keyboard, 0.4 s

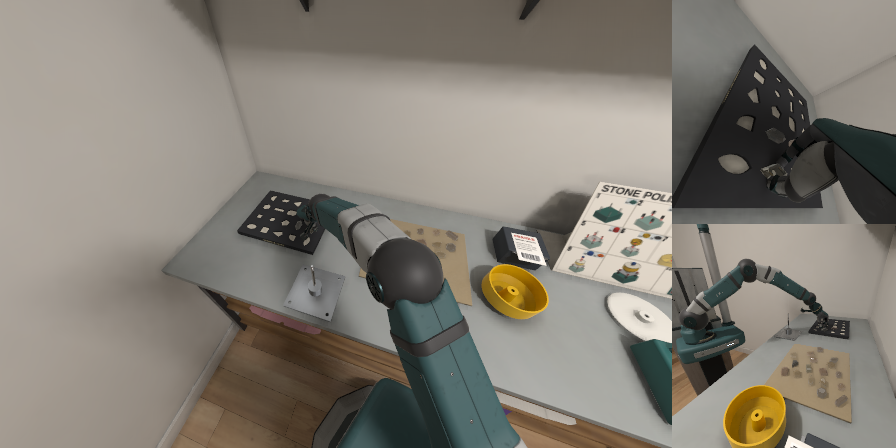R -90 633 557, 18 97 17, -68 0 74, 7, tips 15 31 125, 15 61 125, 7 45 63. Base. Head 41 48. Camera 1430, 0 74 67, 100 0 0

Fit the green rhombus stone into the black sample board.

> d1 f2 x1 thumb 0 -10 2 index -1 9 3
